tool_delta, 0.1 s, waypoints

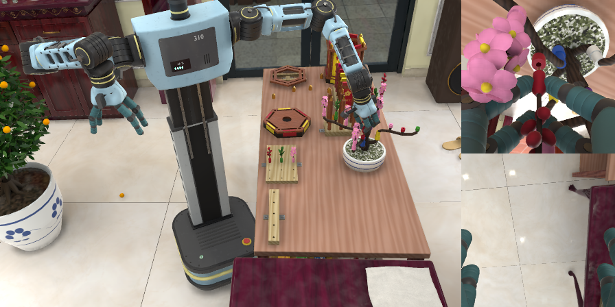R -361 627 898, 0 100 0, 99 0 -16, 112, tips 19 -66 131, 19 66 131, -19 66 131, -19 -66 131. L 425 961 1250, 28 96 9, -33 0 94, 5, tips 18 11 130, 19 -10 130, -19 -6 130, -19 4 131. Base. Camera 1197, -6 64 77, 100 9 0

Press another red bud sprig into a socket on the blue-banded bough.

R500501500r500500500 L507500523500500499495t500489496i500518491m500519490r500480489 B500500500
